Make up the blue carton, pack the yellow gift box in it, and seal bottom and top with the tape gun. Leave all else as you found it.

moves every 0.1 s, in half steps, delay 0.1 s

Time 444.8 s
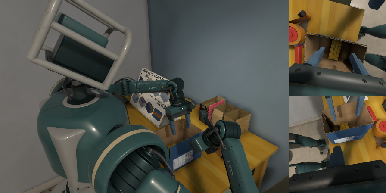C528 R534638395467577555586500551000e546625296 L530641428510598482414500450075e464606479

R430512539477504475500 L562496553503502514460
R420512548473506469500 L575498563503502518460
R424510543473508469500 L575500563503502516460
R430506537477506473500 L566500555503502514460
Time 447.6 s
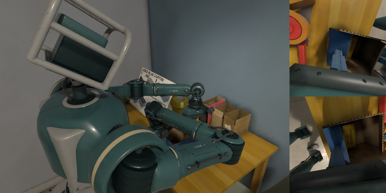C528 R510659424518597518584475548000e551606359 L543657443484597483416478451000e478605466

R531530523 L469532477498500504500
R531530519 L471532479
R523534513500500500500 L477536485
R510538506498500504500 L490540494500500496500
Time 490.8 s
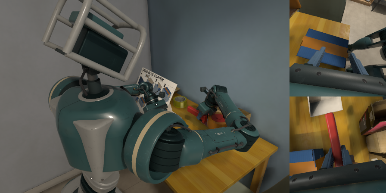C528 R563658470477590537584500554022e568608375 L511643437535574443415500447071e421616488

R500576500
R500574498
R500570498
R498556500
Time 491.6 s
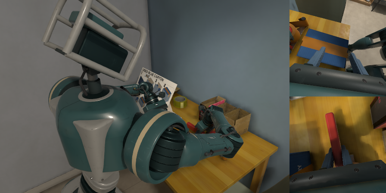C528 R562687471477590537584500554022e559620380 L511643437535574443415500447071e421616488

hold
hold
R500502498498500498533
hold
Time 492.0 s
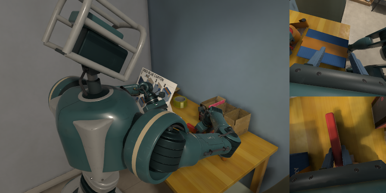C528 R562688471477590536584500554022e559620380 L511643437535574443415500447071e421616488

hold
hold
hold
hold
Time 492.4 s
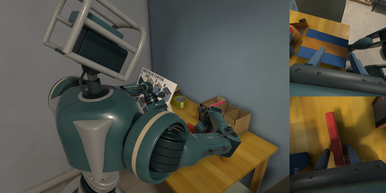C528 R562688471477591536584500554053e559619380 L511643437535574443415500447071e421616488

R502496498
R508472490
R513446479
R517434473
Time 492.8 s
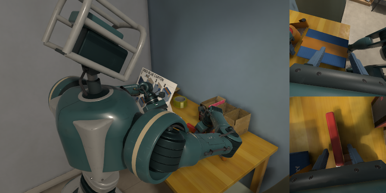C528 R563685470478591535584500554055e561619379 L511643437535574443415500447071e421616488

R513434473
R503432476
R491432476
R475432479
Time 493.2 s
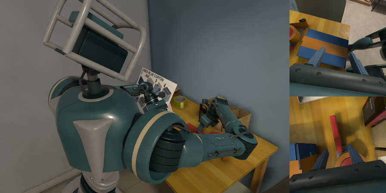C528 R565671464478591536584499554055e568613371 L511643437535574443415500447071e421616488

R459430480
R451430480
R451430480
R449430482
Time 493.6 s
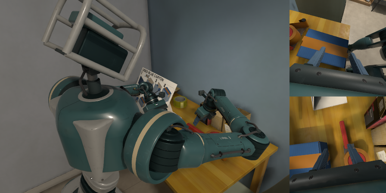C528 R556653459478591536584499554055e573606364 L511643437535574443415500447071e421616488

R453434482
R472460489
R490488496
hold
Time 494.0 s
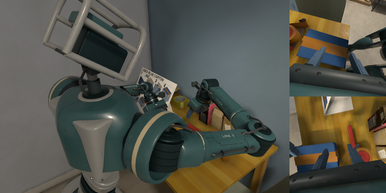C528 R549642456478591536584499554055e574603364 L511643437535574443415500447071e421616488

hold
hold
hold
hold
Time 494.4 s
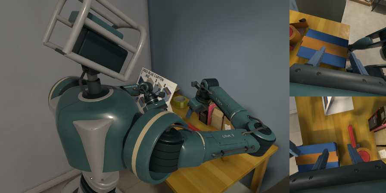C528 R548642456478591536584499554055e574603364 L511643437535574443415500447071e421616488

hold
hold
hold
hold
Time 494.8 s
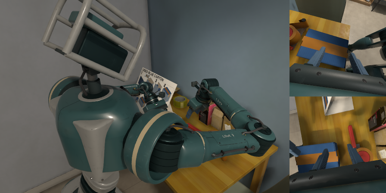C528 R548642456478591536584500554055e574603364 L511643437535574443415500447071e421616488

done
